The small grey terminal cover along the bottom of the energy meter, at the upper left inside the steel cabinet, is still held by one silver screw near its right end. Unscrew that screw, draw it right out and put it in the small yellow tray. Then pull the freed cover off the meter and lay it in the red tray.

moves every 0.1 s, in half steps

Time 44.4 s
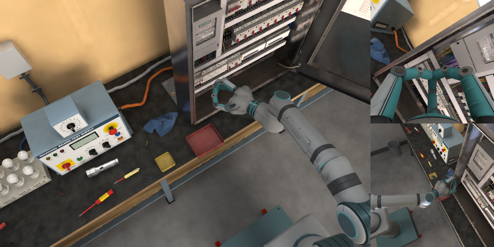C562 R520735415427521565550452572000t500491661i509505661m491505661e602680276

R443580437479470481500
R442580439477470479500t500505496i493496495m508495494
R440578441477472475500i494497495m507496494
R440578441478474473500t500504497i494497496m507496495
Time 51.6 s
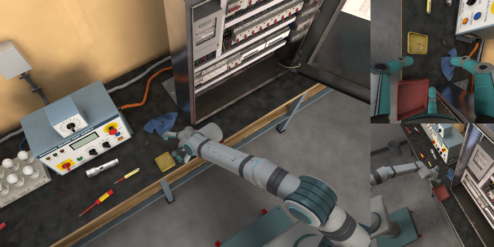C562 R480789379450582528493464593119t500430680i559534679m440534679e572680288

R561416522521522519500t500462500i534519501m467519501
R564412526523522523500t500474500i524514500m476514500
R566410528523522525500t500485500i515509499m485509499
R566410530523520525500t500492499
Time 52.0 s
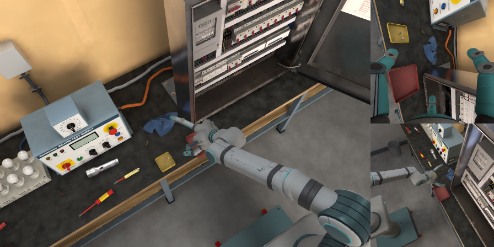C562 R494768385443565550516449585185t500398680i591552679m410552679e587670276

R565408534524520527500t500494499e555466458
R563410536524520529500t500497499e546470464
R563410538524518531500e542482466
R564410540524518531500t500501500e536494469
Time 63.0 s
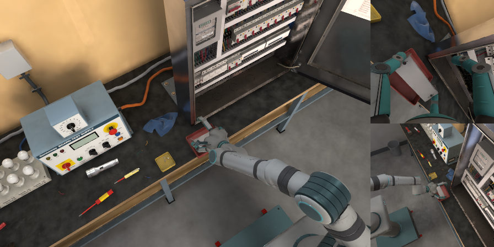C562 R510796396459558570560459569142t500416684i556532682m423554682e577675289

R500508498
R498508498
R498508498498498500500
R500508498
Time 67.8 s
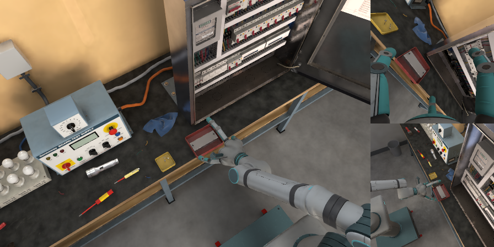C562 R521777376453552571560460569185t500394679i592553679m408553679e598664267

R500500500
hold
hold
hold
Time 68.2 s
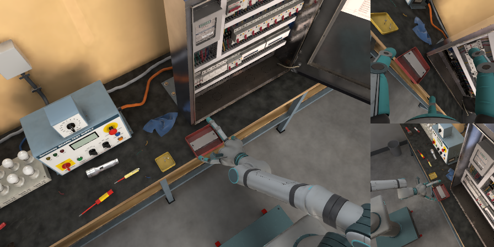C562 R521777376453552571560460569185t500394679i592553679m408553679e598663267

hold
hold
hold
hold
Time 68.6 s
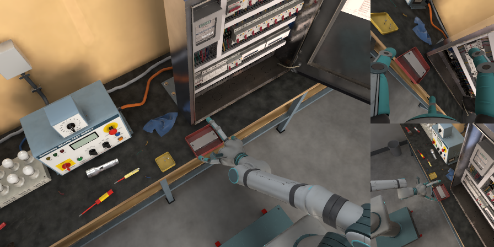C562 R521777376453552571560460569185t500394679i592553679m408553679e598663267

done
